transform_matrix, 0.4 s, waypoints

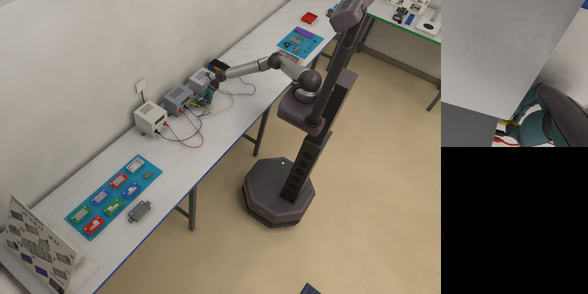R 651 230 47, 32 94 -10, -16 -5 -99, 3, tips 14 37 124, 25 54 126, 7 57 125, -10 43 56, -22 42 51. Base. Camera -261 1472 1612, 30 -53 -79, -82 -57 8
matrix: 0.932 -0.161 0.324 0.651 -0.336 -0.052 0.940 0.230 -0.135 -0.986 -0.103 0.047; gripper: 0.003; thumb: 0.014 0.037 0.124; index: 0.025 0.054 0.126; middle: 0.007 0.057 0.125; ring: -0.010 0.043 0.056; little: -0.022 0.042 0.051
base: 0.000 0.000 0.000

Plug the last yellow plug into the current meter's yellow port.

matrix: 0.930 -0.154 0.332 0.656 -0.343 -0.051 0.938 0.229 -0.128 -0.987 -0.100 0.047; gripper: 0.000; thumb: 0.019 0.053 0.118; index: 0.021 0.044 0.122; middle: 0.006 0.050 0.122; ring: -0.011 0.043 0.056
